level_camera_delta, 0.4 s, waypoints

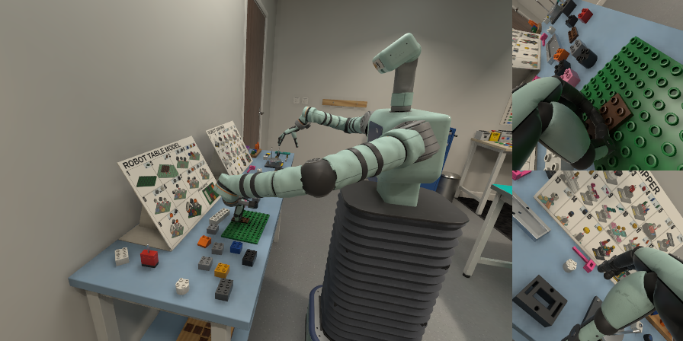R 196 302 1309, 0 100 0, -98 0 21, 81, tips 13 -10 103, 18 89 104, 3 90 105. L -41 472 770, 1 100 1, -19 1 -98, 0, tips 15 -31 90, 17 -40 90, 5 -37 55. Base. Camera 483, 2 33 94, 100 -5 0

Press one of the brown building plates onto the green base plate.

R500499499500500500500t500500500i500500500m500500500 L500471500498499501500t500496499i500502499m500499499 B499500500
